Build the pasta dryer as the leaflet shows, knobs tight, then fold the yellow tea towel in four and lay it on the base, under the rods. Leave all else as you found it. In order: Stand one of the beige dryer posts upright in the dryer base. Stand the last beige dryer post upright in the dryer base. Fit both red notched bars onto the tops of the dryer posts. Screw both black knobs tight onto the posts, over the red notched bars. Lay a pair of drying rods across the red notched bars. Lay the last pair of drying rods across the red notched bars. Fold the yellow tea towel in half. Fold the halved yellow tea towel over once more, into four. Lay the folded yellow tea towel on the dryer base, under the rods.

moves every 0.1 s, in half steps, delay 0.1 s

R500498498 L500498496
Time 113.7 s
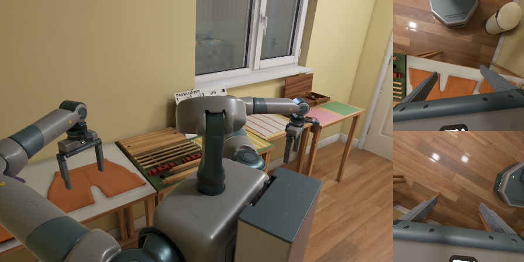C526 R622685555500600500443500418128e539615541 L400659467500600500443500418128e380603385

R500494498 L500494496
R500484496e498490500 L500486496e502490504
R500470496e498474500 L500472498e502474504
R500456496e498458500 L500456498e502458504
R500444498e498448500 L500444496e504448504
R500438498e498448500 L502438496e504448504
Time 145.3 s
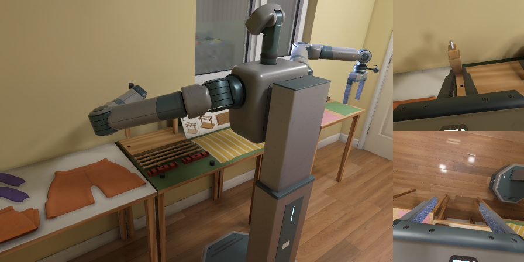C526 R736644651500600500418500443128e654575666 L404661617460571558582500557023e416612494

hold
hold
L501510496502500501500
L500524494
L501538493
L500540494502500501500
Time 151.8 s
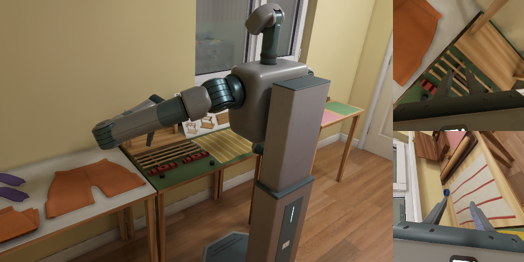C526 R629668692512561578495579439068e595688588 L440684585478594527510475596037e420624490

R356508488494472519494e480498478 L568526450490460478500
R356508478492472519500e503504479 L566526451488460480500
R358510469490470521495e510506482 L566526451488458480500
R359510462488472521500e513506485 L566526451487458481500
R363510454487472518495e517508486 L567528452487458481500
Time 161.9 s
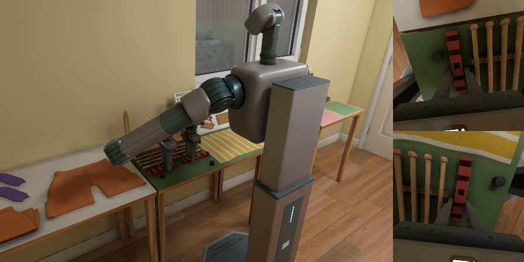C526 R496713588500600500557500418036e562637641 L465712566499600501444499583037e429642490

hold
hold
R503498500
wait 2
R503472500 L503472500500498500500
R502446501500496500500 L502444501500494500500
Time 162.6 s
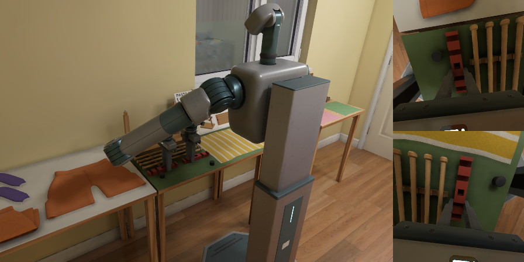C526 R496713588500600500557500418029e562637641 L465712566500600500444499583029e429642490

R498418509502482501500 L492414512500482500500
R494406519500468500500 L482400521500470500500
R488400532500458500500 L472396534500460500500
R485402540500454500500 L464396543500454500500
R484404544500454500500 L460396547500454500500e474448552
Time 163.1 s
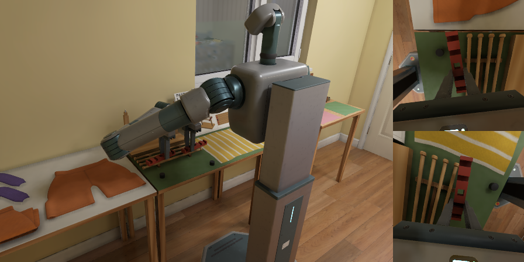C526 R494695591500600500571500430029e560627645 L461694570500600501429499571029e426637493

R482404545500454500500 L459396549500454500500e467426554
R481402544500454500500 L457396547499454502500e464412551
R481402544500454500500 L458396546500452500500e468408547
R481402544500454500500 L458396546500452500500e472406545
R482402545500454500500 L458396546500454500500e478412544
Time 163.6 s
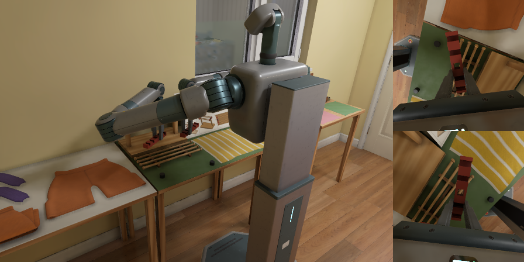C526 R490675601500600500591500458029e559611651 L452672580499600500409499542029e419622503

R482404545501454498500 L459398549500454500500e482414543
R481406547500454500500 L456404552500454500500e486418541
R480412551500454500500 L452414556502454501500e492422546
R478418557502454501500 L447424560502454501500e497430547
R474432565502454501500 L440438567502454501500e501448548
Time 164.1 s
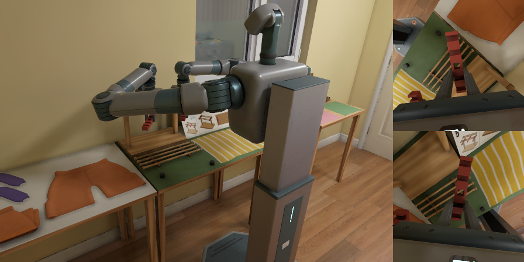C526 R485655612500600499600500492029e558596654 L442652592500600500400500508029e415603512

R469444571502454501500 L435452573502454501500e508466559
R467460579500452500500 L429468581502454501500e512480566
R463470587500452500500 L425480586502454501500e517488575
R459482594502452501500 L421490590502454501500e521486581
R457490600502454501500 L419494589502454501500
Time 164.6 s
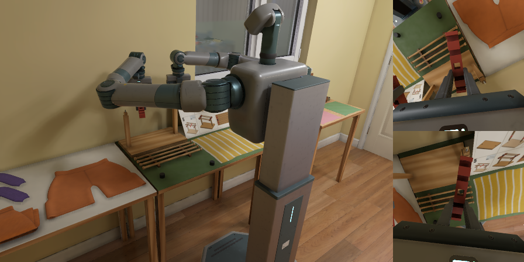C526 R477645628501600499596500526029e558588654 L426644608500600500403500474029e417595524

R458494598502456501500 L422496586500456503500
R463494590502460501500 L428496578500460503500
R470496569503468503500e476488482 L444496563500468503500
R480496551503476503500 L461498546502478504500
R489496528 L479498524503488503500
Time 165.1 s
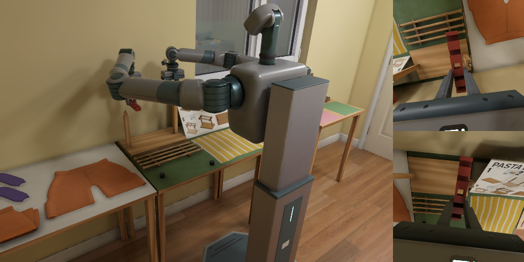C526 R469644647501600499585500553029e554586651 L411644625501600499415500447029e423592541

L494500510
L499498502502498501500
R503498500
hold
hold
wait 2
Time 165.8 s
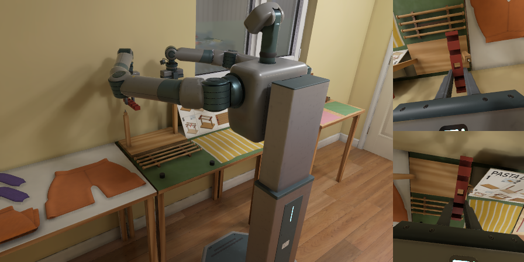C526 R467644650500600500582500557029e553584650 L408644628500600501417500444029e424591544

L507496498
R503498497
hold
hold
L504498498498500499500
hold
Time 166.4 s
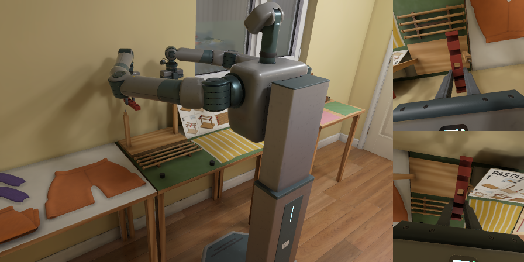C526 R467644650500600500582500557029e553585650 L409644628500600501417500444029e424591544

hold
R519498508 L488496490
R534498519499498502500 L473498480
R543500526 L461500472
R542500525 L465502473499502502500
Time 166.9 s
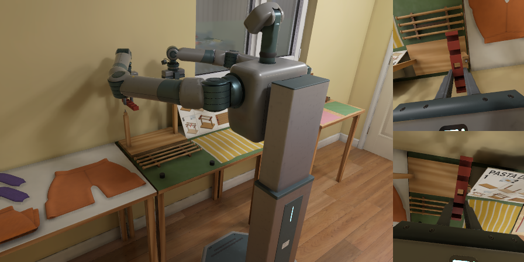C526 R470645651500600500582500557029e555585652 L406644626500600500417500444029e424591544

R534506519500498500500 L473508480
R524510512 L483512486
R513518506 L492518491
R506522502 L498522496
R506526500 L501524498
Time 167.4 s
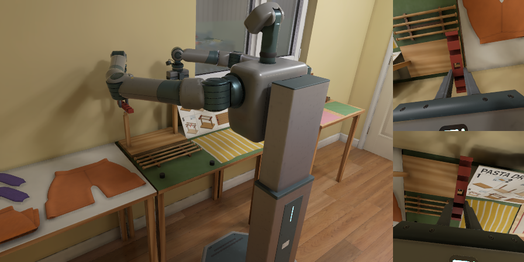C526 R475647655500600500582500558029e561587656 L401647622500600499417499444029e423592541

R504526498 L503524500
R504526498 L504524498
R503526500 L504526498
R503530500 L504530498
R503532500 L504530498
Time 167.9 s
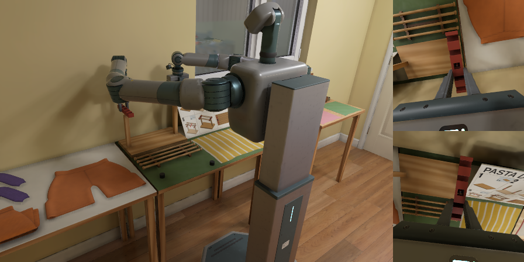C526 R475653655500600500582500558029e561590656 L400653622500600499417499444029e423595540

R504524498 L504522498
hold
R504500498
hold
hold
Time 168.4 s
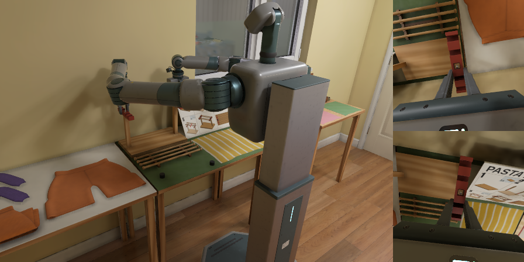C526 R475657655500600500581500558029e561593656 L401657622500600499417499444029e423597540

hold
hold
R503498500500500500517 L503500500500500500517
hold
hold
hold
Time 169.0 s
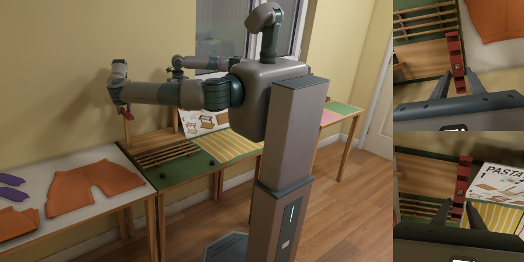C526 R475657655500600500582500558046e561593656 L400657622500600499417499444046e423597540

R504494498 L504490498
R504472498 L504468498
R507446495e497466500 L507442495
R518432479499502502500 L521432478500496500500e492470485
R533438455500506500500 L542438454500490500500e481476458
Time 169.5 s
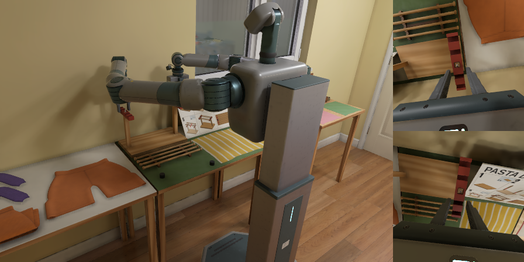C526 R476652655500600500582500558046e561591656 L401652622500600499417499444046e423596540

R552460426500508500500 L562460427500486500500
R566486404500510500500 L579486407500486500500
R574510395498510499500 L585510397498486499500
R576526392498512499497 L588526394498484499497
R574544395498510499500 L587542398500484497500
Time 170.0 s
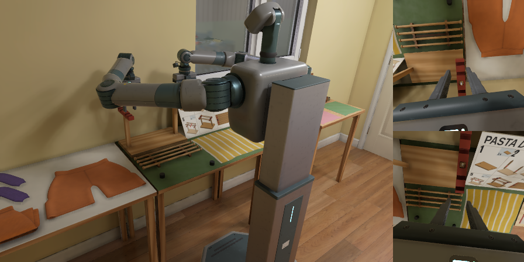C526 R485646640499600501585501553046e568588660 L413646608499600500422499437046e417595524

R571558401498510499500 L584556401500484497497e490534413
R569570404498510499500 L580568406500484497500e495534420
R565576408498512499500 L578574409498484499500e498532425
R565578408498512499500 L576580410498484499500e501532428
R562578408498510499497 L575580412500486497500
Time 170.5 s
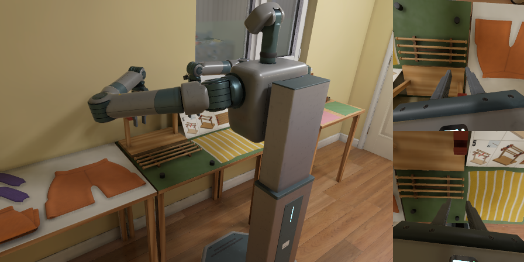C526 R501660617499600501589500545043e573598662 L431660585499600500431499428041e415602504

R564578410498510499500 L575580412500486497500
R564578410498510499500 L575578412500486497500
R564580410498510499500 L575578412498484499500
R564580410497510500500 L575578412498484499500
R562578408497510500500 L575578412498486499500
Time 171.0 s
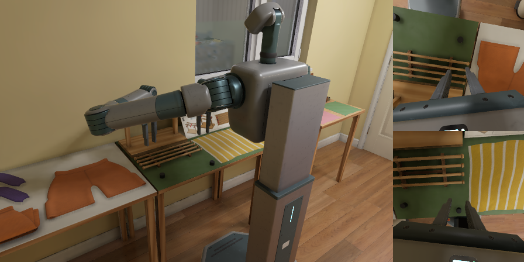C526 R513676599500600500592500539040e573612659 L445676568499600500439500421041e416608488

R559578411500510500500 L574578413498486499500
R553578422500510500500 L565576424500486500500
R545576438500508500500 L553576438500486500500
R529566459500506500500 L535566459500490500500
R518552479500504500500 L521554478500492500500e506516492
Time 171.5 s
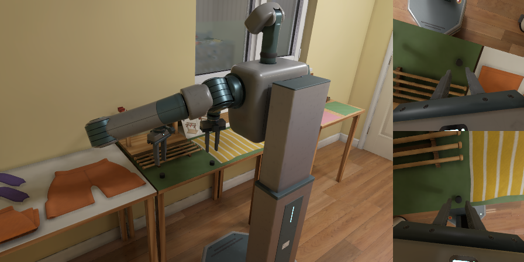C526 R525695581500600500595500532040e572628652 L460695550499600500448500414041e419615477

R508532494500504500500 L509532492e503508500
R504516498
L503502500
hold
hold
hold
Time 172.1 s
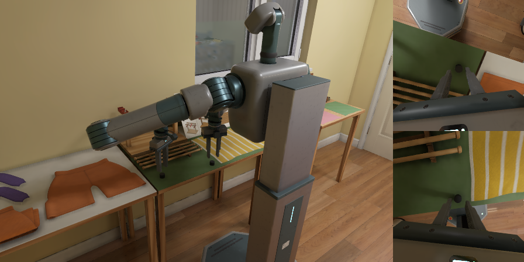C526 R526701579500600500595500530040e573633650 L461700548500600500451499413041e420617476

hold
R502498501
L500498500
R502498501
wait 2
R500514500 L503514500
R497532500 L501532498501500498500
R498548499 L501548498
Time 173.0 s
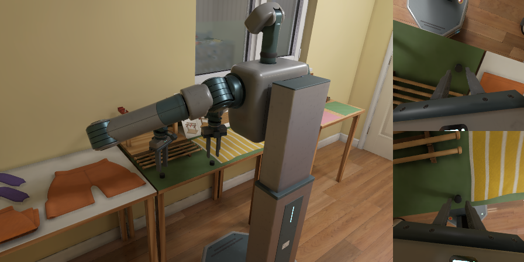C526 R526701579500600500595500530040e573633650 L461701548500600500451500413041e420617476

R498552499 L501552498
R500546497 L503546500
R501536498 L504534498
R503522500 L503520500
hold
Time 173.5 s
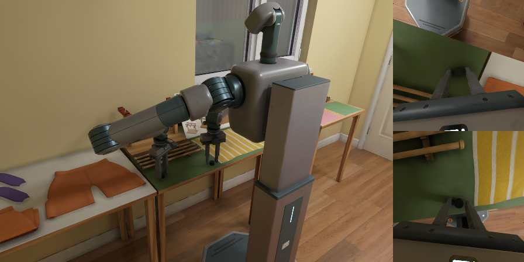C526 R525711579500600500595500530040e575638648 L461711548501600500451500413041e422622476

hold
hold
R501498498500500500460 L503498500500500500460
L503498500500500500460
L503498500500500500473
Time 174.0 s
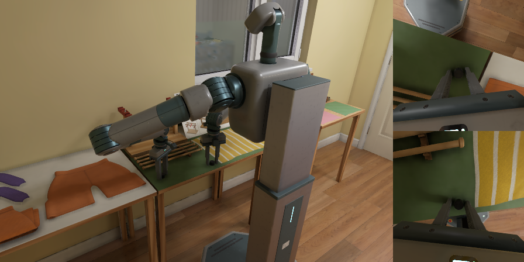C526 R525712579500600500595500530040e575639648 L461712548500600500451500413040e422622476

hold
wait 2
R503472500 L503472500
R500444503 L500444503500496500500
R491414516 L488414514500488500500
R480400533 L475398526500482500500
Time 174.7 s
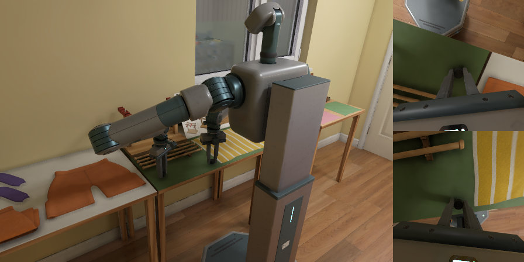C526 R525709579500600500595500530027e574637648 L461709548501600500451501413026e421621476

R467392551500502500500 L462392541499476502500
R459392560 L454392551499476502500
R457392566 L449394557499474502500e482460537
R456394567 L448394558500474500500e483458541
R454394566500502500500 L448392558500474500500
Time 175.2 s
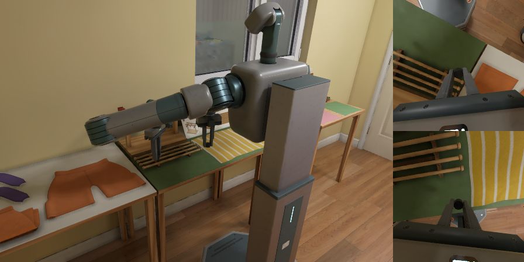C526 R518687589500600500596500529027e572621655 L453687557500600500466500406026e418613480

R456394565 L449394557500476500500
R456394567 L449394557500476500500
R456394567 L448394558500476500500
R455396569 L447396560500474500500
R453398570500502500500 L445398561499474502500
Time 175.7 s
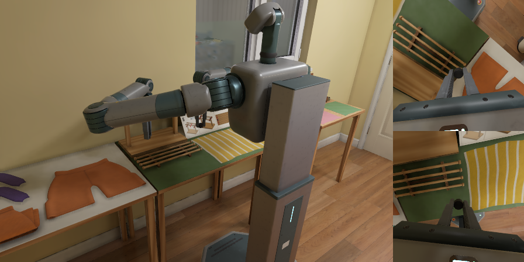C526 R508664604500600500596500528027e572604660 L441665569501600500484500401026e415605488

R448408577 L440408567500474503500
R442420584 L435418573500474503500
R437438593502502501500 L427436583502472501500e497458574
R433454601 L421452587502472501500e501456579
R429470605 L417470592502472501500e505464583
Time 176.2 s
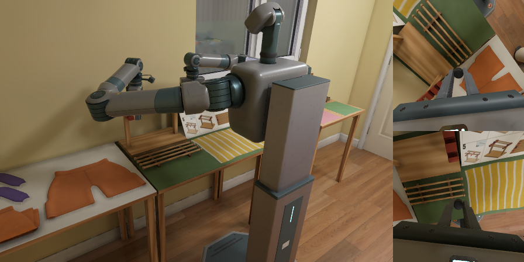C526 R496646621501600499596499527027e570591661 L427646584501600500503499400026e414598503

R429484608 L415482593500474503500e510476590
R428492609 L414492595500474503500
R429498608502502501500 L414498592500476503500
R433500601 L419500586502476504500
R440504589503502503500 L431504575502478504500
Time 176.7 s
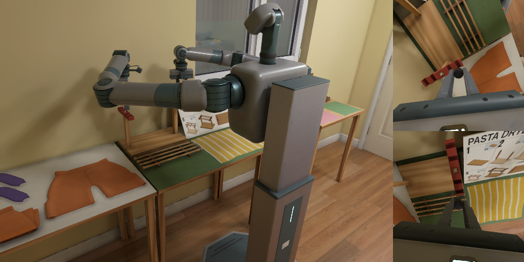C526 R480642644501600499596499526027e563587657 L408642604502600499523499403026e416592522

R458514562 L452514554502484504500
R479522534 L474522530502488504500
R494520513 L491520511
R500510503
hold
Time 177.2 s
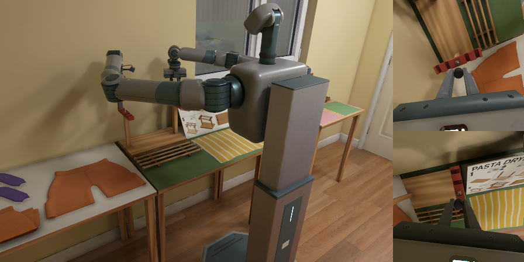C526 R471645657500600500597500526027e556587653 L398645615501600500535500406026e420592534

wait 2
L503498500
hold
R504498498
R505498497
hold
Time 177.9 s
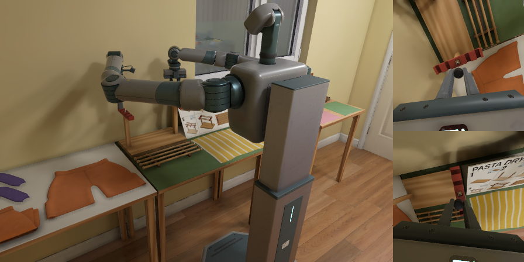C526 R471646657500600500597500526027e556587653 L398645615500600500535500406026e420592533

hold
hold
R500498513e492490494 L517496504
R498498527e487490491 L532496509
R496498533 L538498511
R498500530 L533500510
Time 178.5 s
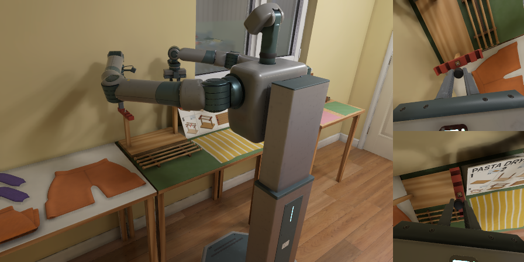C526 R471646659500600500597500525027e556586653 L400645616500600500535500406026e420592534

R499504520 L522502505
R501506508 L513506500498500499500
R502512501502500501500 L507510498
R503514500 L504516498
R504520498 L503518500
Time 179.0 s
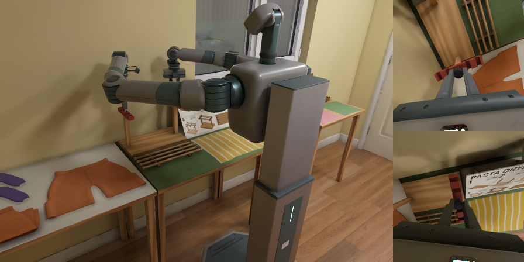C526 R470647663500600500597500526027e555586652 L404647617500600500535500406026e420593535

R506520500 L503520500
R504514498 L503514500
hold
R504500498
hold
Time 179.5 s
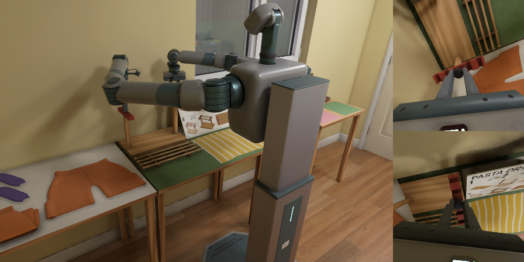C526 R470651663500600500597500526027e555589652 L404650618500600500535500406026e420595535

hold
hold
R503500500499544502500 L504498498500544500500e502492507
R503500500499588502500 L504498498500588500500
R503500500499624502500 L504498498500622500500
